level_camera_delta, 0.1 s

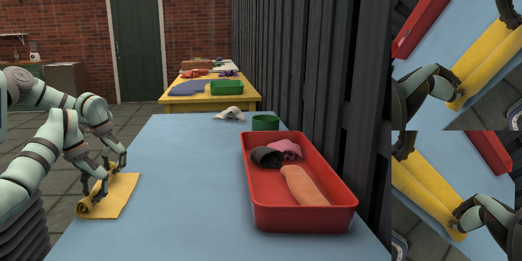R -285 385 729, -30 95 1, 95 30 -5, 6, tips 13 29 104, 17 48 105, 3 49 105. L -278 385 898, -30 95 2, -95 -30 4, 5, tips 14 -32 103, 18 -51 104, 4 -48 105. Base. Camera 425, -1 29 96, 100 4 0

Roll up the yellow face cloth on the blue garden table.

R507500499501500516494t501510497i500494498m500499499 L508499500500500516495t500493498i500502499m499503499
